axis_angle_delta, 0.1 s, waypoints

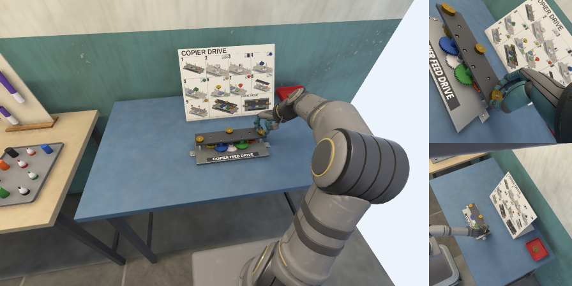R 515 -118 74, -1 0 -100, 93 36 -1, 19, tips 12 23 104, 20 54 105, 5 56 105. Base. Head -9 47. Camera 18 145 573, 68 -11 -73, -16 -99 0

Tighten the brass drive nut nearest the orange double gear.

position: 0.2 0.1 0.2; rotation: 0.00 -0.02 -1.00 30.0; gripper: 0.4; thumb: 0.3 1.8 -0.5; index: -0.1 -0.8 -0.2; middle: 0.0 -0.9 -0.3
base: -0.1 0.0 0.0
head: -0.2 -0.1
